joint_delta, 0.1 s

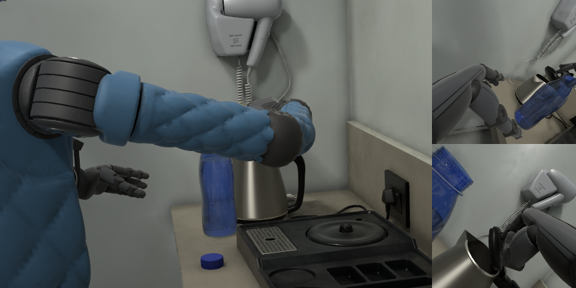R joints 74 35 -70 70 141 -23 -81, 710 -103 198, 50 51 -70, 31 65 69, 0, tips 24 44 81, 24 49 125, 6 43 75, -13 40 67. L joints 41 31 -81 131 -32 -87 152, 452 30 122, 63 -68 -37, -73 -68 0, 96, tips 17 13 121, 29 -106 123, 6 -107 125, -18 -107 121. Torso joints 334. Camera -580 -1041 483, 76 63 -19, 63 -78 -7

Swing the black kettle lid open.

R442469623443489424543500t501501501i500496498m500500500r500500500 Lt500500500i499500500m500500500r500500500
